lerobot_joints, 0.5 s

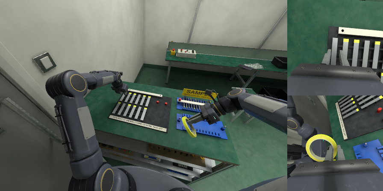R joints 5 18 0 100 24 80 -84, 390 -137 169, -23 70 -68, 90 -11 -42, 12. L joints 12 37 3 79 -23 43 -2, 615 329 54, 34 -1 -94, -3 -100 0, 27. Torso joints 498. Base. Camera 53 20 636, 69 17 -70, 24 -97 0
{"right_j1.pos": 5.5, "right_j2.pos": 18.0, "right_j3.pos": 0.3, "right_j4.pos": 100.1, "right_j5.pos": 24.2, "right_j6.pos": 79.6, "right_j7.pos": -84.2, "right_grip.pos": 11, "left_j1.pos": 12.1, "left_j2.pos": 37.1, "left_j3.pos": 2.5, "left_j4.pos": 78.6, "left_j5.pos": -23.4, "left_j6.pos": 42.8, "left_j7.pos": -1.6, "left_grip.pos": 24, "t1.pos": 498.3, "forward.pos": 0.0, "left.pos": 0.0, "turn_left.pos": 0.0}

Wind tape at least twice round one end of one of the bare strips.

{"right_j1.pos": 23.6, "right_j2.pos": 19.3, "right_j3.pos": 6.2, "right_j4.pos": 97.0, "right_j5.pos": 30.8, "right_j6.pos": 96.1, "right_j7.pos": -147.9, "right_grip.pos": 0, "left_j1.pos": 12.1, "left_j2.pos": 37.1, "left_j3.pos": 2.5, "left_j4.pos": 78.5, "left_j5.pos": -23.5, "left_j6.pos": 42.8, "left_j7.pos": -1.5, "left_grip.pos": 24, "t1.pos": 498.3, "forward.pos": 0.0, "left.pos": 0.0, "turn_left.pos": 0.0}
